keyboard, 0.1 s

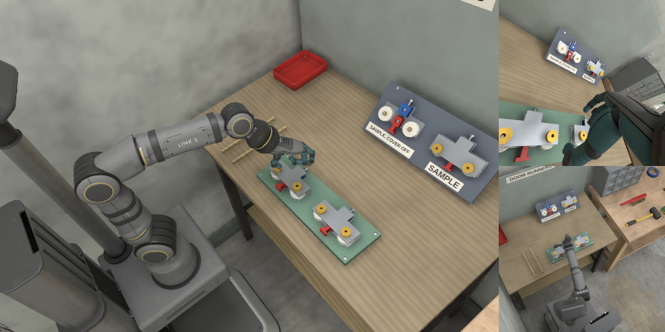R -18 752 595, 0 100 0, 100 0 -1, 41, tips 12 3 97, 13 76 98, 6 37 62. Base. Camera 891, -13 77 62, 99 17 0

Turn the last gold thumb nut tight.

> x1
